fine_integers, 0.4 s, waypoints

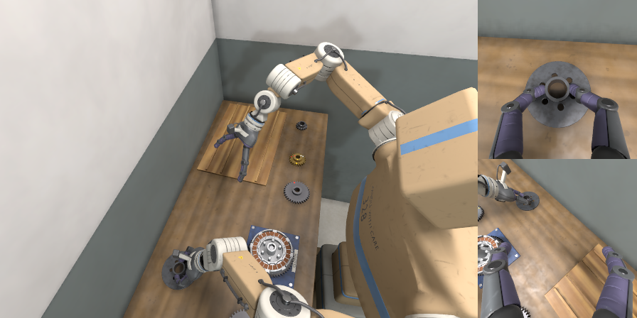R 512 -200 221, 50 40 -77, 63 -78 0, 126, tips 0 -82 141, 0 82 142. L 631 105 24, 64 1 -77, 2 -100 0, 35, tips 0 26 146, 0 -26 146. Base. Camera 360 302 896, 14 -60 -79, -99 -16 -5
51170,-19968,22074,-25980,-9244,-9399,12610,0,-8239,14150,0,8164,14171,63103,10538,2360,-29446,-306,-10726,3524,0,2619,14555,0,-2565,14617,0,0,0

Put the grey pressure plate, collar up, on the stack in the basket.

51168,-19971,22072,-26068,-9265,-9251,12610,0,-8218,14133,0,8155,14179,61417,10043,5523,-29519,-399,-10667,2056,0,277,13674,0,731,13217,45,-1,3
